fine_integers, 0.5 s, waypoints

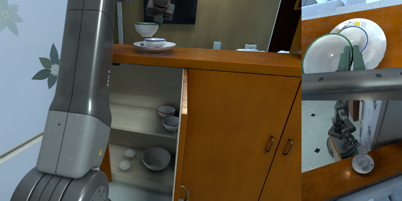R 586 548 595, 38 71 -59, 78 -59 -20, 5. Camera 72 -262 634, 46 78 -41, 86 -50 1
58641,54772,59498,-21880,-9621,-9614,524

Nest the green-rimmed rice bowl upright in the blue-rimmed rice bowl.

65338,58274,58795,-22367,-8706,-10085,0
